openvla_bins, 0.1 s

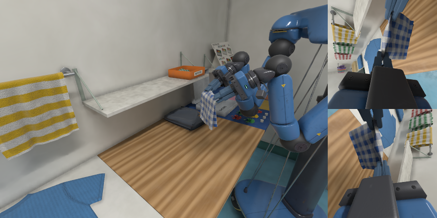R 214 -89 732, -72 69 -8, -62 -69 -37, 4. L 222 -45 630, -77 46 44, 63 69 36, 9. Base. Camera 1408, -6 -91 -41

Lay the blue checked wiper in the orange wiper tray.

128 125 127 128 128 128 11 128 125 127 128 128 128 20 128 128 128
